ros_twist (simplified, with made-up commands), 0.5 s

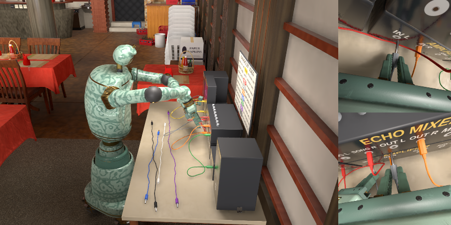R 628 -158 158, 50 -1 -87, 0 -100 1, 14. L 633 -72 65, 50 -36 -78, 0 -91 42, 14. Base. Camera 503 -1851 1013, -4 90 -43, 100 4 0

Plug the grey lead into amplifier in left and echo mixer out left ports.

right_twist: {linear: {x: 0.008, y: -0.010, z: 0.001}, angular: {x: 0.00, y: 0.00, z: 0.00}}
right_gripper: {position: 0.000}
left_twist: {linear: {x: 0.004, y: 0.007, z: -0.003}, angular: {x: 0.00, y: 0.00, z: -0.02}}
left_gripper: {position: 0.000}
cmd_vel: {linear: {x: 0.000, y: 0.000}, angular: {z: 0.000}}
